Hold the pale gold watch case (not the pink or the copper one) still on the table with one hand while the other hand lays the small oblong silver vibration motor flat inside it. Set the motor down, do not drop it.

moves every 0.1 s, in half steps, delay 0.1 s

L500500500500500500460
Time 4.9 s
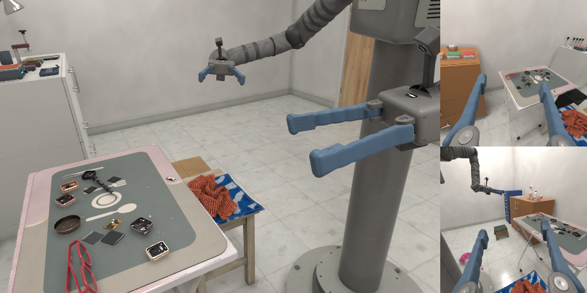C526 R498555497501507400401487499124e578533580 L524544343403522500501504600124e595453309

L484514503500498498460
L458534507500494494460
L419560515499488490460
L383580521499482484460
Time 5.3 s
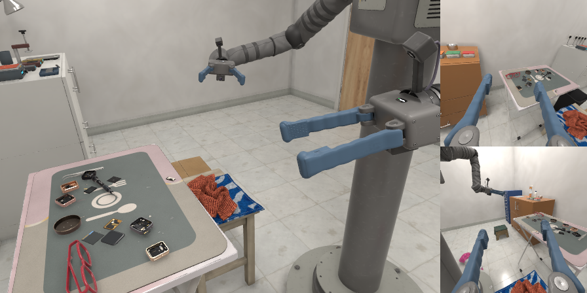C526 R498555497501507400401487499124e578533580 L522545344403523499500504600101e595455309

L360590529501480478474
L354592531502478474500
L358588533506478472500
L368584532508478471500
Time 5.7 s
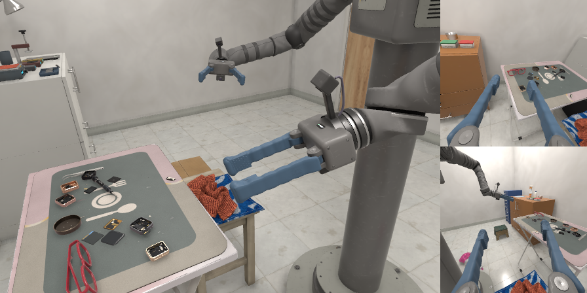C526 R498555497501507400401487498124e578533580 L498561348407534487488505599058e594479306

L380578530510478469500
L391574527512478469500
L405568526512478467500
L419562523514478469500
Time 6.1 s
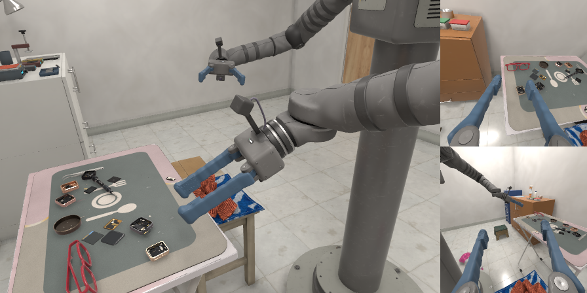C526 R498555497501507400401487498124e578533580 L478574352416550478476502597058e588507312

L426542539512484473500e455622577
L435520546511490481500e495664609
L465520520511490483500e541700642
L497532484509486483500e553670637
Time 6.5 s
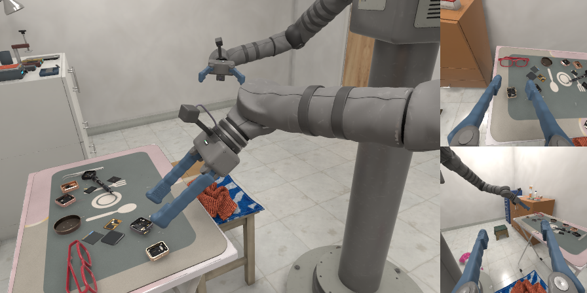C526 R498555497501507400401487499124e578533580 L465580360426563475468500595058e580527324

L510538467507484484500e533608602
L503532478505484486500e498554564
L488530493509482479500e459524549
L480534501514478471500e430518559
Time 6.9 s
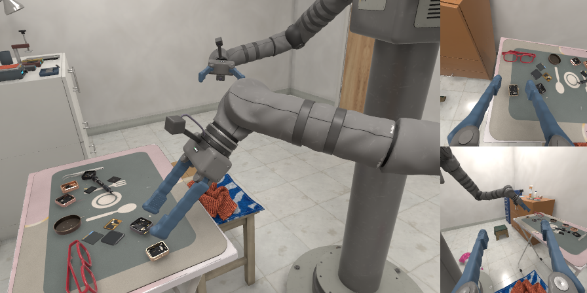C526 R498555497501507400401487499124e578533580 L465585356433570474462498592058e585548342

L480538505518474465500e416516571
L486536507520472461500e415514578
L494528506518474465500e426508571
L498518504514480471500e442504558
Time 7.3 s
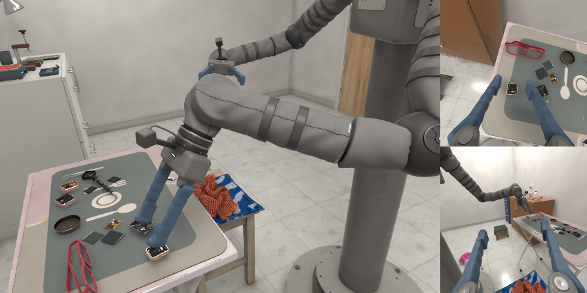C526 R498555497501507400401487498124e578533580 L462592357453584473448498585058e574551352

L500510504509488481500e464502538
hold
hold
hold
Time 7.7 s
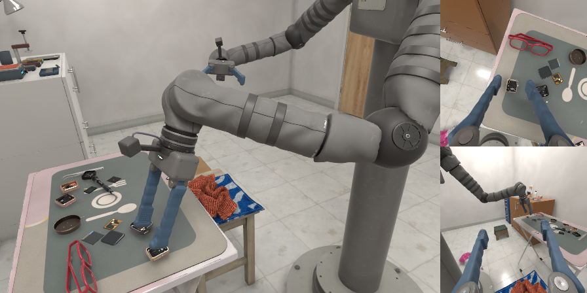C526 R498555497501507400401487498124e578533580 L462594357464590475442500581058e566552360

L498518498498500500496e503512520
L496536498e505522540
L496548498e508528556
L496548498e508526558
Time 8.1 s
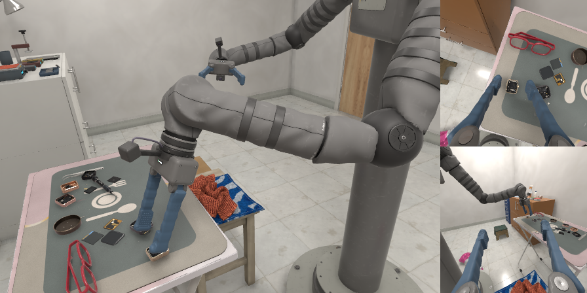C526 R498555497501507400401487499124e578533580 L461597357465590475442500581056e566553363

L498540498e507522552
L498532500e507518542
L500520500
hold
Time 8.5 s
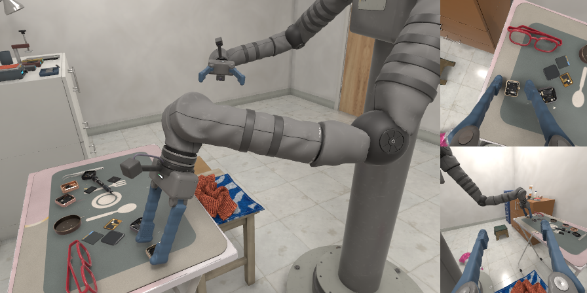C526 R498555497501507400401487499124e578533580 L461603357465590475442500581054e567557372

L500504500
hold
hold
hold
L500500500500502500476
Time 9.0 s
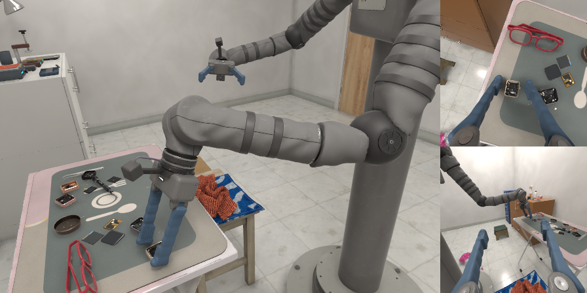C526 R498555497501507400401487499124e578533580 L461604357464590474442500581054e567557373

hold
hold
hold
hold
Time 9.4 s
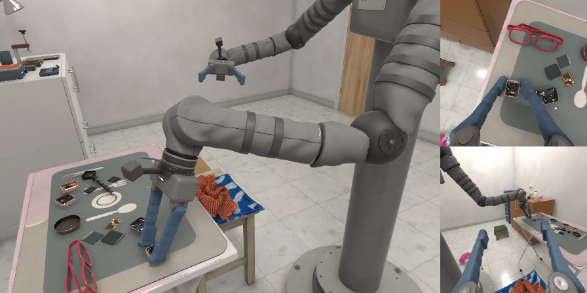C526 R498555497501507400401487499124e578533580 L461604357464590474442500582035e567557373

hold
L500494500500500500493
L500484500500500500504e499502508
L500480500
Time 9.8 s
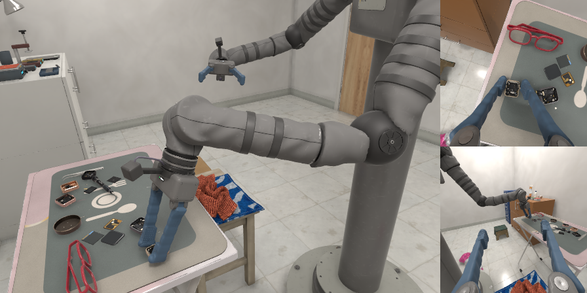C526 R498555497501507400401487499124e578533580 L461604357464590474442500582034e567557373

hold
hold
hold
hold
hold
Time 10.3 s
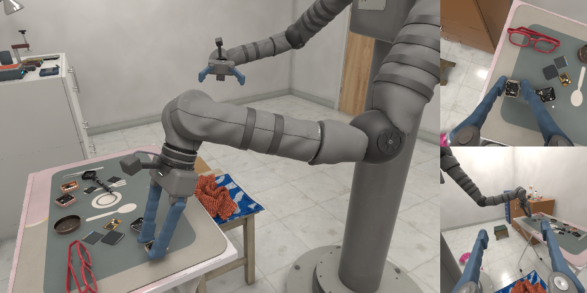C526 R498555497501507400401487499124e578533580 L461602357464590474442500582035e566557374

Re496490506
Re489474515
Re483458523
Re480450527
Re478448525
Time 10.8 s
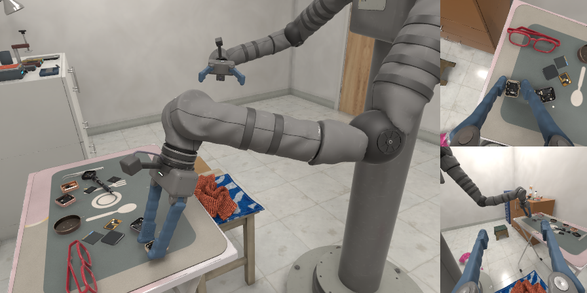C526 R498555497501507400401487498124e577530582 L461602357464590474442500582035e566557374

Re475446522
Re475448520
Re475448516
Re473448512
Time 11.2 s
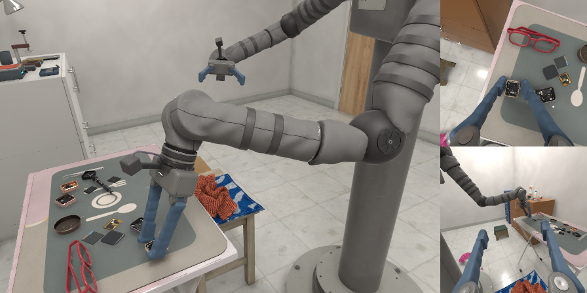C526 R498555497501507400401487499124e573521586 L461602357464590474442500582035e566557374

Re473448510
R500500500e470450506
R500500498502500500460e472452504
R497506488506504498460 L500492502
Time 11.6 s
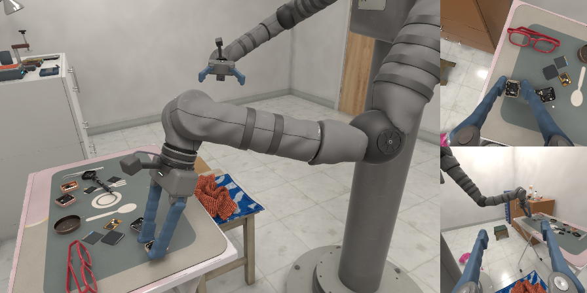C526 R498555497500507400401487499124e568513588 L461602357464590474442500582035e566557374

R496516474512508493460 L502484506500496500500
R493530450521516487500 L505476516504480498500
R492538432529522482500 L510472527510462495500
R489544419533528480460 L511476539514446493500
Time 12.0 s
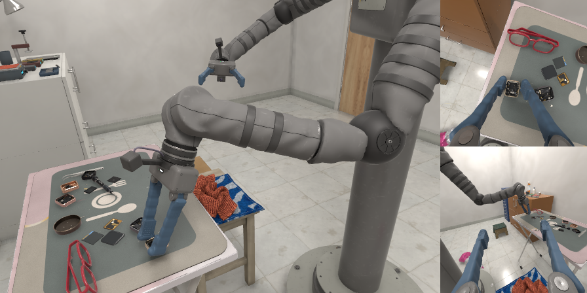C526 R498557494497512401401490502115e566509588 L461600358465590474440500580035e566557374

R487546417533532480469 L513480545513438491500
R487546415531534480500 L515486547509436491500
R487546415529536482500 L515490549507436492500e456480537
R487546415527540484500 L517494551506436494500e458480537
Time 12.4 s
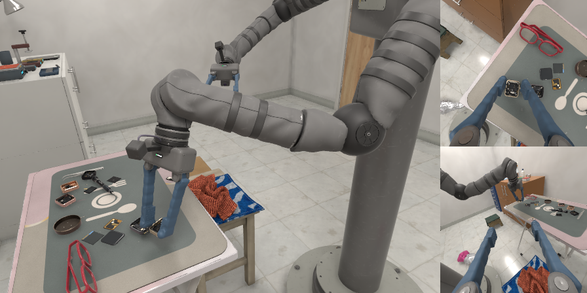C526 R496565480484531406401500517084e564506588 L463596365478593471418498557035e559555380

R487544415523542487500 L517496551504436494500e458478537
R487544417521544487500 L517500551502436494500e460478541
R487544419519544489500e417472425 L515500551500436494500e461476543
R485546419519546491500e420488413 L515504551496436494500e461474545
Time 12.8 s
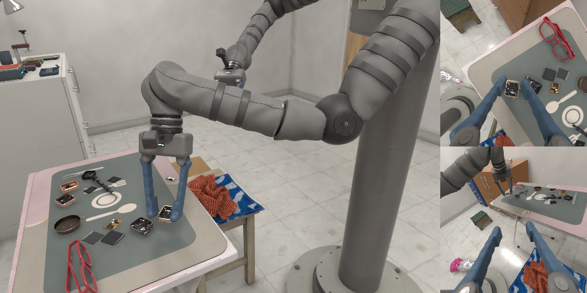C526 R494572466467545417408505539059e554502581 L466595373492594468403500523035e553552386

R487548421518546493500e430512404 L515506551494436496500e463474544
R487548421516548495500e441538395 L515508551492436497500
R487546419514548497500 L515512549490436497500
R487544417510548501500 L515516549488438497500
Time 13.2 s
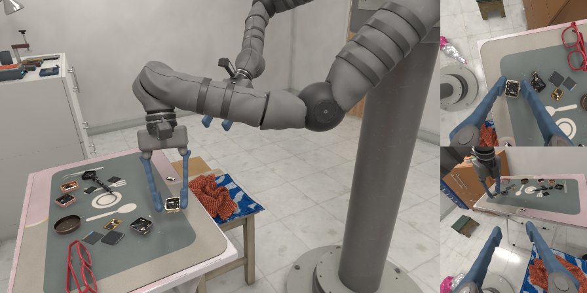C526 R491580452450554432421505562059e542503566 L469596381507593465401502486035e546548394

R487544417508548503500 L515520547486440497500
R489542423504544504500 L513524541488454499500
R491536428502538504500 L510526533492472501500
R492528442500526504500 L507526520496486500500
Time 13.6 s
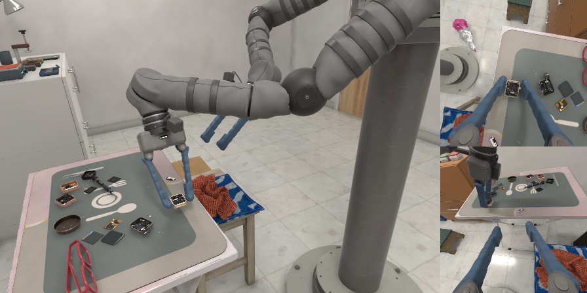C526 R489587439435557450440501580059e538516547 L471599389521590463412502453035e540542402

R495520456 L505522514
R496512476 L500516504
L500512502
L500508500
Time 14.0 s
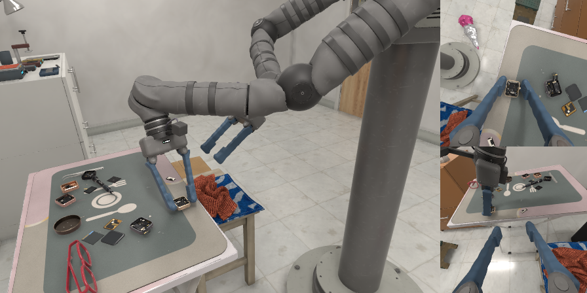C526 R488591430429556458449500586059e539525536 L472603392524590463415501448035e539541405

L500508500
hold
hold
hold
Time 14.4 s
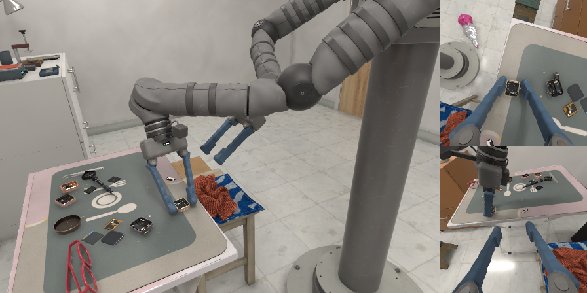C526 R488591430429556458450500586059e539525535 L472604392523590463415500448035e540541405

hold
hold
hold
hold
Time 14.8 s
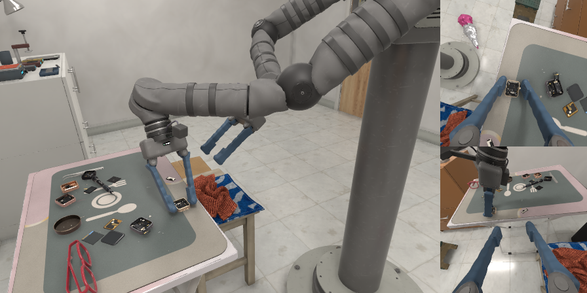C526 R488591430429556458450500586059e539525535 L472604392523590463415500448035e539541405

hold
hold
L500500500
hold
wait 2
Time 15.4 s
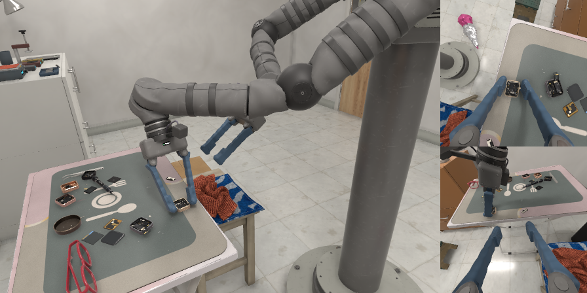C526 R488591430429556458450500586059e539525535 L472604392523590463415501448035e540541405

hold
R503504490 L500500500500500500522
R509508479 L500498500
R512512463 L500490500
R511516451 L500478502
R506518441 L498462502
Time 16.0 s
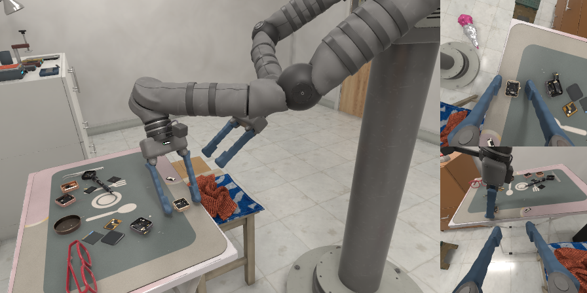C526 R489593426429556458449500586059e539526533 L472603392523590463415501448057e540541405

R500518438 L498450504500500502479
R492516438 L491454511502494504500
R486514441 L483466523504486508500
R480514441 L473480546509474513500
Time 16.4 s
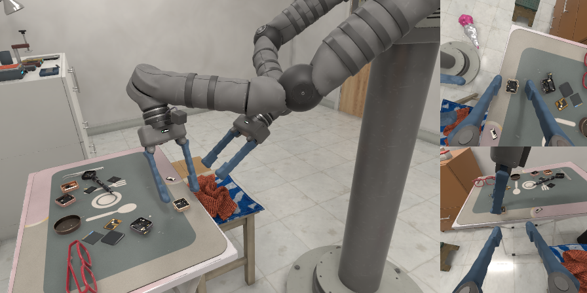C526 R489596416429556458450500586059e540529523 L471596393522590463415499447056e540541404

R474512444 L468486568513466517500
R470512444 L467492584515460519500
R465510448 L470498590517458519500
R461508450 L470504592517458519500
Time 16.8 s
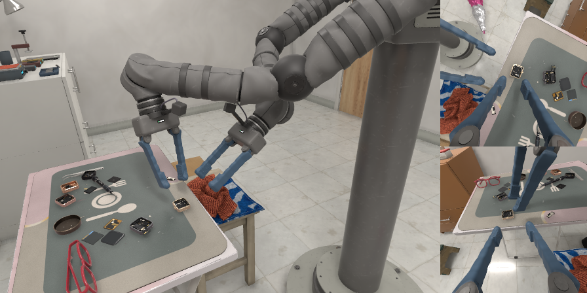C526 R485598407428556458450500586059e540530512 L466594404520595474427496431036e537537409

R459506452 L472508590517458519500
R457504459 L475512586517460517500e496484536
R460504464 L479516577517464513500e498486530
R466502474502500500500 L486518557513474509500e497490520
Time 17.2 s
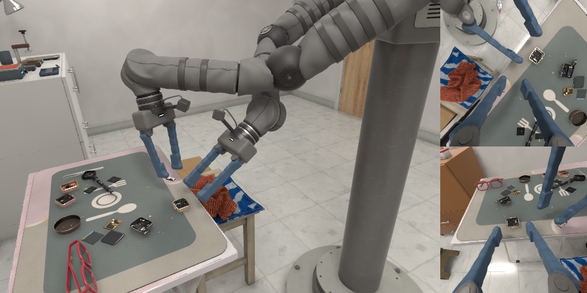C526 R478599399428556458450500586059e541528502 L462595419515598488446498416036e535533417

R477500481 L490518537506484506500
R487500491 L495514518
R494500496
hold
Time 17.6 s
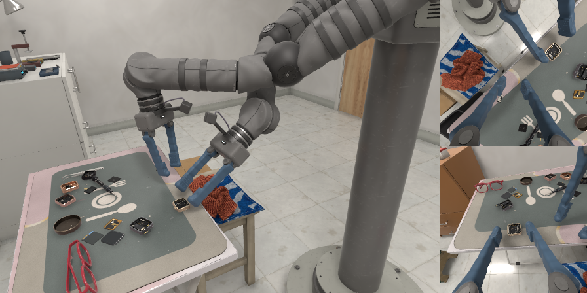C526 R474599396429556459450500586059e541527496 L460598425513599493454500411036e535531420

hold
L500500500
hold
R496502498496500504496 L496498504502504502500
R488506493493500512500 L489496513506508506500
R481510489489500517500 L478496527513516513500
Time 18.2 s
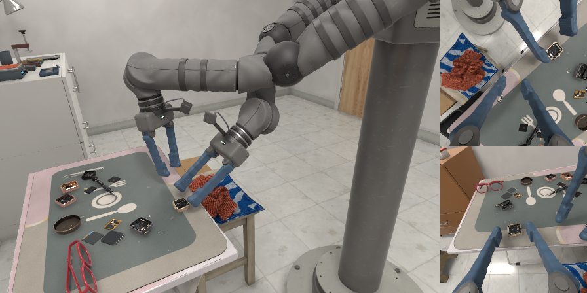C526 R473599396428556458450500586059e541527496 L460598425513599493454500411036e535531420

R481512487489500519500 L465496542517524521500
R485514491491500515500 L457498553520530527500
R492514495 L452498559520532531500
R498512496 L457502551518530527500
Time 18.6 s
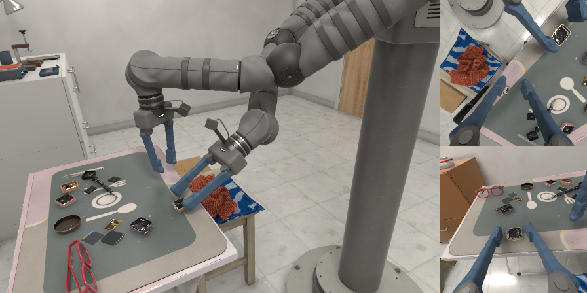C526 R471601395424548456450500586055e545531493 L456598430505600499446502416036e537533422

R498506500 L466504538513522521500
L479504523509514513500
L489502511504506508500
hold
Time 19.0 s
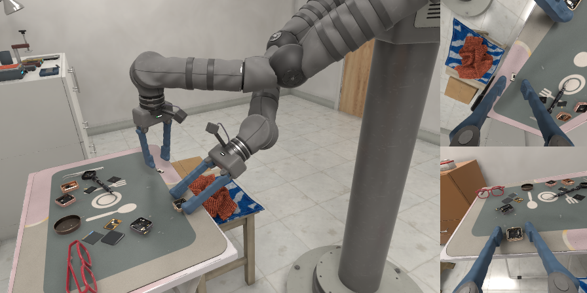C526 R470602394423545455450500586055e547532491 L449598438491599509432501426036e539534425

hold
hold
L500516502500500500482
L498530504500498500500
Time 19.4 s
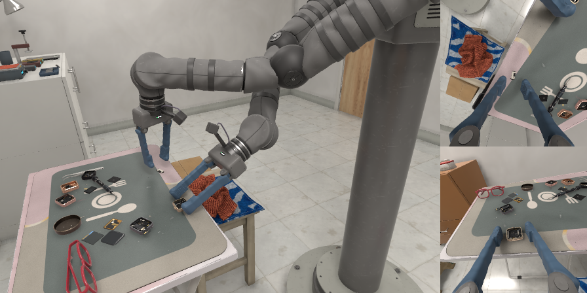C526 R470602394423545455450500586055e547532491 L449598438489599510432500427036e539534425

L498540504
L498536504500498502500
L500528502
L500522500
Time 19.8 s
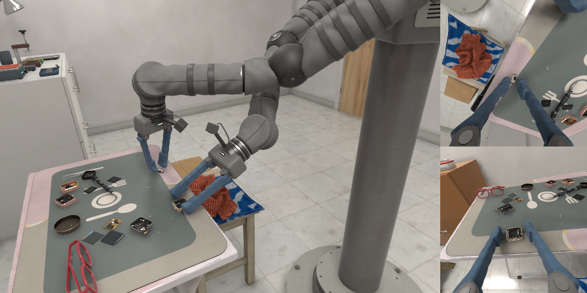C526 R470602394423545455450500586055e547532491 L449604439489599510432500426018e538533425

L500516500
L500514500
L500514500
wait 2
L500514498
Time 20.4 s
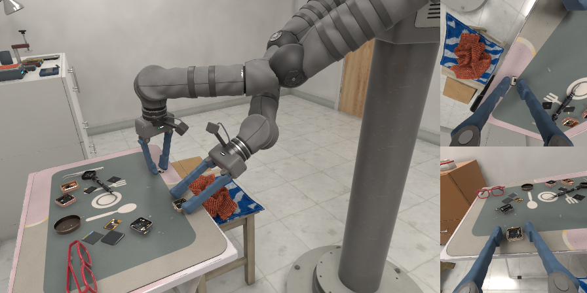C526 R470602394423545455450500586055e547532491 L449606439489599510432500426018e539534425

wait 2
L502506498
L504502496
L504506496
L504512496
L502514496
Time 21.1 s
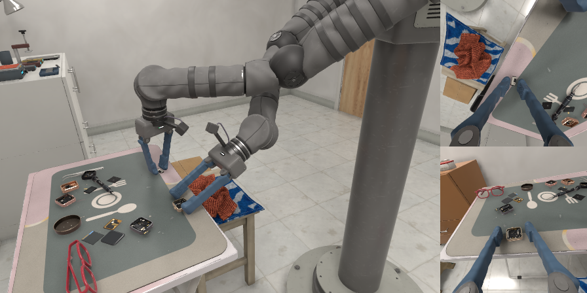C526 R470602394423545455450500586055e547532491 L449605439489599510432500426018e539534425

hold
R500502500500500500480 L502514496500500498491
hold
hold
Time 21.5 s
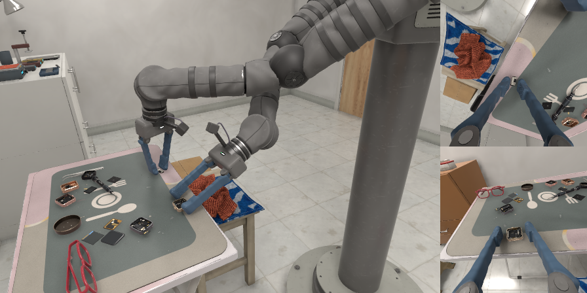C526 R470602394423545455450500586055e547532491 L449606439489599511432500426018e539534425

hold
L504512498500500500500
hold
R498500500500500500495 L502508498
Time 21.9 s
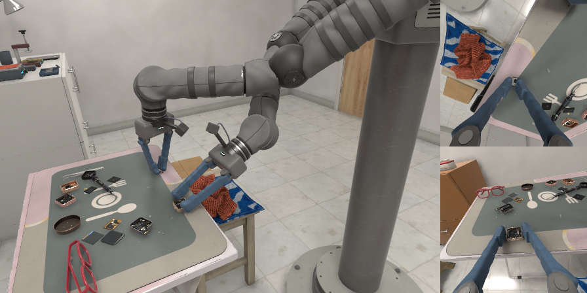C526 R470603394423545455450500586038e547532491 L449606439489599511432500426008e539534425

R500500500500500500495 L502502498e504506494
L502494498
R500502500 L502486498
L502474500
